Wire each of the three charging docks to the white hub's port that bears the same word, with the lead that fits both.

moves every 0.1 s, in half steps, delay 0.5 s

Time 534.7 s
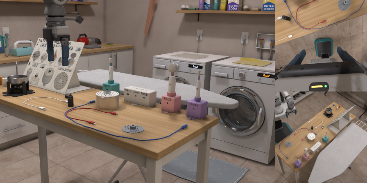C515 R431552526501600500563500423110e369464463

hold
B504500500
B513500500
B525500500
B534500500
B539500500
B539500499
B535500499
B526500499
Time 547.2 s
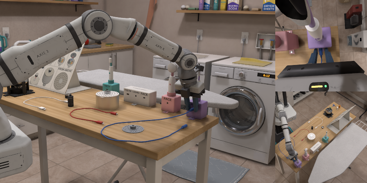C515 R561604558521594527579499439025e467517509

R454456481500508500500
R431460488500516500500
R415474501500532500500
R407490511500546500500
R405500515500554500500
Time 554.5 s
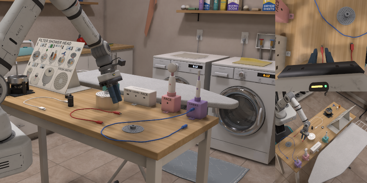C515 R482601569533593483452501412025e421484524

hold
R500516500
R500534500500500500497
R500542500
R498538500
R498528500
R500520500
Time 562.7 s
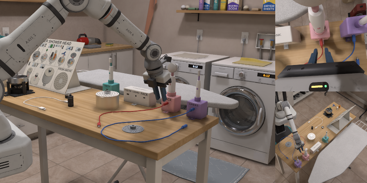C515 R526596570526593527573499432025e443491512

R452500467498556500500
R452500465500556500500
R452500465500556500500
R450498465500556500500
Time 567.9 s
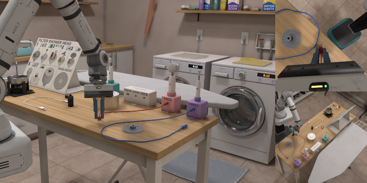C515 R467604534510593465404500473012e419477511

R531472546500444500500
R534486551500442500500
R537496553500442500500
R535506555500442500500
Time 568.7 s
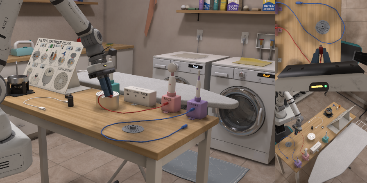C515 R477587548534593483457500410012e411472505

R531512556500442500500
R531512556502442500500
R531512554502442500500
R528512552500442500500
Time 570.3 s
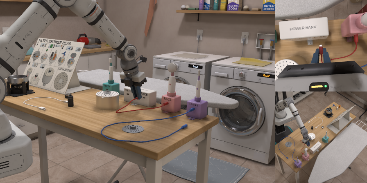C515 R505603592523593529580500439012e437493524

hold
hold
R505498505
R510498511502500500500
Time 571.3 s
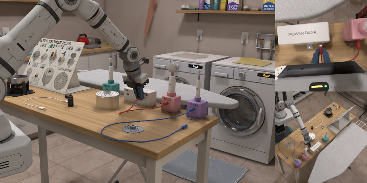C515 R507604595523593530579500439012e439495525

hold
hold
R507498509
R505498505
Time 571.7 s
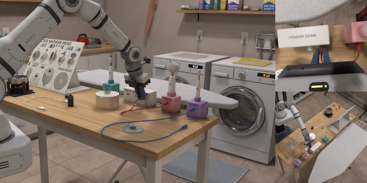C515 R508603597522593529580500439012e440497527

R502498502
R500498498
hold
hold
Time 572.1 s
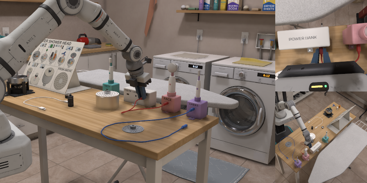C515 R509603597522593529580500439012e440498527

R500498498
hold
hold
R500498500500500500513
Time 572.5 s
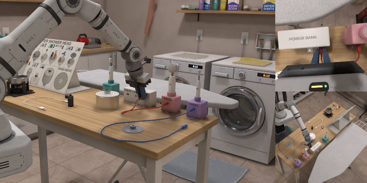C515 R509604597523592530580500439012e439497526

hold
hold
R500500500
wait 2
R493482491
R488466476
R499458452
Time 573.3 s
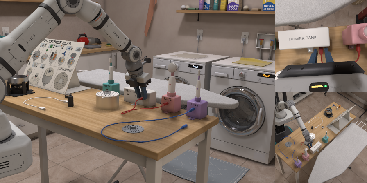C515 R509603597523592530580500439025e439497526

R517462430
R540478419
R556492416
R564500415
R564502415
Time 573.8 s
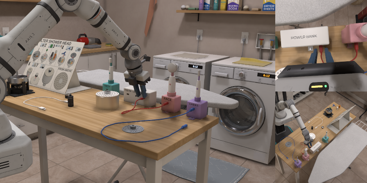C515 R507599594523592530580500439025e437492522

R564500415
R564500415
R563502413
R563502413
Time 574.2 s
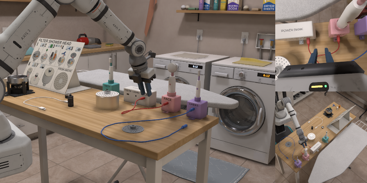C515 R517595576523592530580500439025e441489512

R564504415
R560508418
R554516429
R544520443
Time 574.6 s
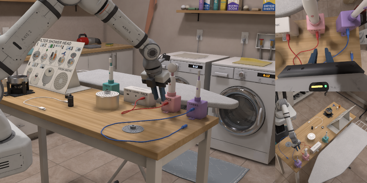C515 R531595558523592530580500439025e447491504

R528522461
R517518477
R508514489
R505508493500502498500
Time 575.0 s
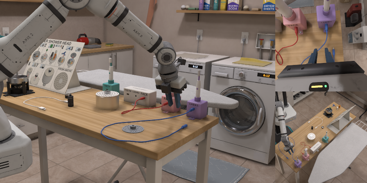C515 R542596541523593530580500439025e453494498

hold
R500500498
hold
hold
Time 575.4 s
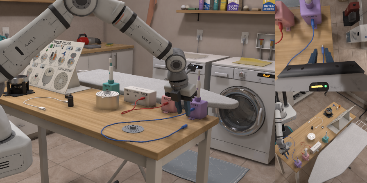C515 R549601532523593530580500439025e459498494

hold
R500516500
R500532500500500500497
R500542500
R498538500
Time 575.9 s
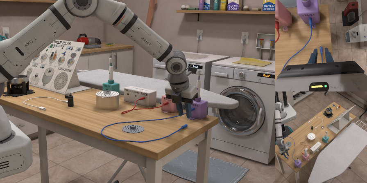C515 R550602531524592530579499439025e459498494

R498530500
R500520500
R500512500
R500506498
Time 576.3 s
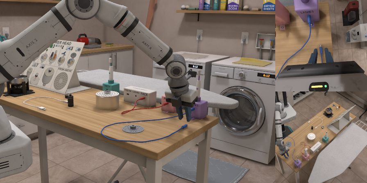C515 R550608531524592530579499439022e461501494

hold
hold
R500500500498500500478
hold
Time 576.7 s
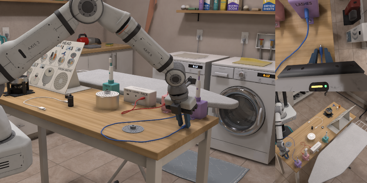C515 R550613531524592530579499439022e463503495

hold
hold
hold
hold
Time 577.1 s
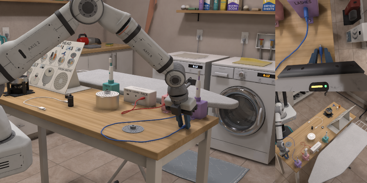C515 R550613531524593529579499439022e463503495

hold
hold
R498478500
R494452501
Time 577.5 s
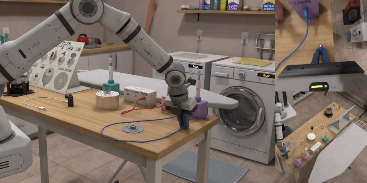C515 R550613531524593529579499439011e463504495

R486422504
R479406507
R469398511
R458400515
R439414522
R421430528
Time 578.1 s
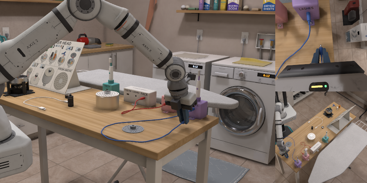C515 R549604531524593529579499439011e459498494

R410448532
R402460536
R399464538
R398464536
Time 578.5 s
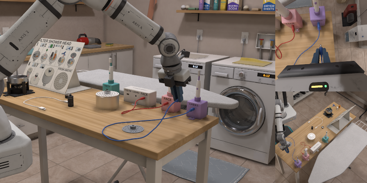C515 R539583535524593529579499439011e446486493

R400466536
R400468536
R401470542
R404476547
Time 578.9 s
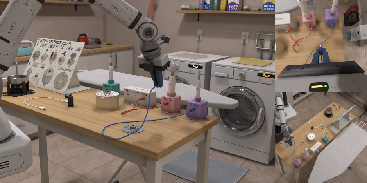C515 R519573543524593529579498439011e428475493

R419496563
R437520579
R468544590
R492558590502500502500
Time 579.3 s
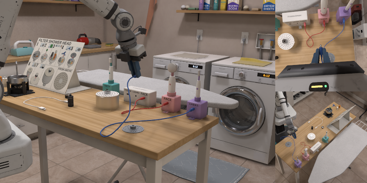C515 R497566551524593529579498439011e412469491

R510566588
R518570586
R523572583
R531572580
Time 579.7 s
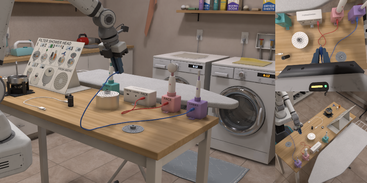C515 R484569567524593529579499439011e409469496

R537568571
R540562561
R533550543
R522538527
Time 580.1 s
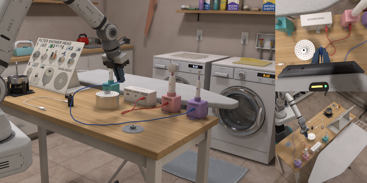C515 R486584586523593529579500439011e420477512

R514530514500498500500
R509526507
R505520503
R502512502
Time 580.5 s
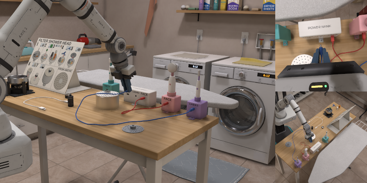C515 R494598599523593530579500439011e430489525

hold
R500500500
hold
hold
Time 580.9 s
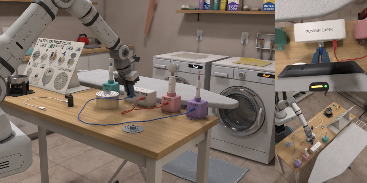C515 R496603601523593530580500439011e433493528

hold
R505498505
R510498513
R510500515
R508502513
R508500513502502498500
R511500517
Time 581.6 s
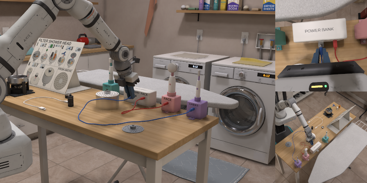C515 R496604602523593530580500439011e433494529

R513500518
R516500522502498500500
R513500518
hold
